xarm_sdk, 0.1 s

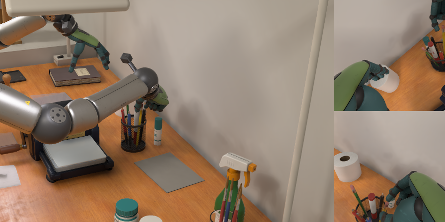R 688 24 923, -21 50 -84, 92 40 1, 11, tips 15 28 124, 15 65 125, 6 44 74, -10 40 66, -21 39 59. L 570 226 989, 0 0 -100, -100 0 0, 96, tips 15 12 123, 21 -106 124, 4 -106 125, -13 -107 122, -28 -104 102. Camera 153 -1439 1665, 35 83 -44, 93 -37 5
right.set_servo_cartesian([687.7, 23.6, 922.8, 179.2, -32.6, 113.8])
right.set_gripper_position(100)
right.move_thumb(14.9, 28.2, 124.4)
right.move_index(15.3, 65.1, 125.2)
right.move_middle(6.2, 43.8, 74.4)
right.move_ring(-9.7, 39.8, 66.4)
right.move_little(-21.1, 39.0, 59.2)
left.set_servo_cartesian([569.9, 225.8, 989.4, 180.0, 0.0, -90.0])
left.set_gripper_position(850)
left.move_thumb(15.0, 11.9, 123.1)
left.move_index(21.1, -105.6, 124.2)
left.move_middle(4.0, -106.2, 125.3)
left.move_ring(-12.6, -106.9, 121.5)
left.move_little(-28.1, -104.4, 102.2)

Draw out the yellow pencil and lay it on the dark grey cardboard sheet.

right.set_servo_cartesian([687.9, 24.1, 922.8, 179.2, -32.6, 113.8])
right.set_gripper_position(33)
right.move_thumb(14.9, 34.2, 124.4)
right.move_index(15.3, 61.1, 125.2)
right.move_middle(6.1, 43.7, 73.7)
right.move_ring(-9.7, 39.7, 66.2)
right.move_little(-20.9, 39.0, 59.3)
